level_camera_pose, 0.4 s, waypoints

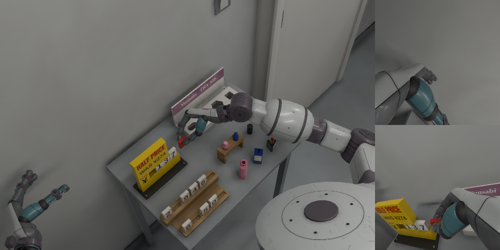R -118 1243 852, -57 63 -52, -68 -1 73, 6, tips 21 44 153, 28 70 154, 6 71 154. L -483 972 536, 46 0 89, 87 -22 -45, 119, tips 21 13 152, 30 -130 154, 6 -130 154. Camera 1346, -7 80 59, 100 8 0
R471811463443563448432499573006t500500500i500500500m500500500 L379743384546500589587478455119t500500500i500500500m500500500

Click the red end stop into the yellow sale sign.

R466812458441561447433500574000t503529489i500480491m501491495
